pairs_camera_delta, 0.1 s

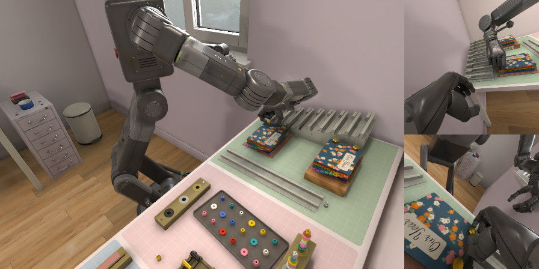R 298 -47 1030, 2 77 63, -82 -34 45, 9, tips 17 29 106, 18 63 108, 6 43 74, -10 40 66, -21 39 59. L 207 -229 1157, 11 96 26, -92 0 39, 31, tips 15 -24 124, 21 -70 125, 4 -69 125, -12 -70 122, -28 -72 109. Base. Camera 644, -7 -79 -60

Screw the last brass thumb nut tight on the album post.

R: position x=+1 y=+1 z=-1 rotation rx=-0.4 ry=+0.1 rz=-0.1 grip=-5 thumb thumb_x=+0 thumb_y=+4 thumb_z=-2 index index_x=+1 index_y=-5 index_z=-3 middle middle_x=+0 middle_y=+0 middle_z=-3 ring ring_x=+0 ring_y=+0 ring_z=-3 little little_x=+0 little_y=+0 little_z=-3 | L: position x=+0 y=+0 z=-1 rotation rx=-0.1 ry=+0.0 rz=+0.0 index index_x=+0 index_y=+0 index_z=+0 middle middle_x=+0 middle_y=+0 middle_z=+0 little little_x=+0 little_y=+0 little_z=+0 | base forward=+0 left=+0 turn_left=+0.0
